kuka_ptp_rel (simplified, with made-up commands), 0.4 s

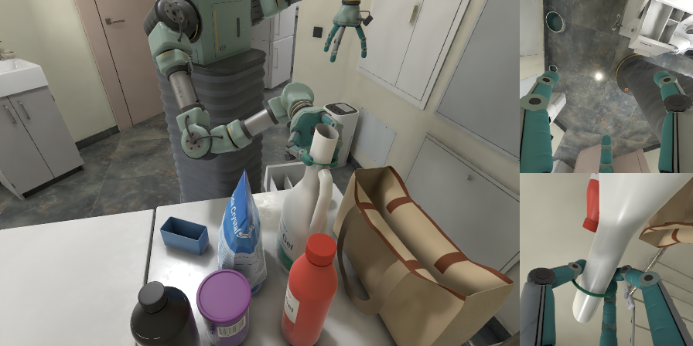R joints 37 24 -29 103 -10 -107 8, 637 -387 1159, 67 -74 -4, 74 66 9, 23, tips 0 -38 146, 11 6 141, -1 7 137. L joints 115 45 -98 111 -108 113 -62, 445 214 1201, 0 0 -100, 0 -100 0, 142, tips 0 82 147, 71 -41 147, -71 -41 147. Torso joints 481. Camera 745 -804 1432, -42 67 -61, 84 54 2

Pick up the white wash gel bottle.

R: PTP_REL {A1 -1.42, A2 0.40, A3 -0.43, A4 -0.64, A5 -1.20, A6 1.64, A7 1.25}
R: GRIP(19.3)
R: SET_thumb({thumb_x 0.0, thumb_y 0.0, thumb_z -1.0})
R: SET_index({index_x -1.0, index_y -0.6, index_z -1.0})
R: SET_middle({middle_x -2.1, middle_y 0.0, middle_z 2.3})
L: PTP_REL {A1 -0.03, A2 -0.05, A3 -0.02, A4 -0.10, A5 0.00, A6 -0.01, A7 -0.05}
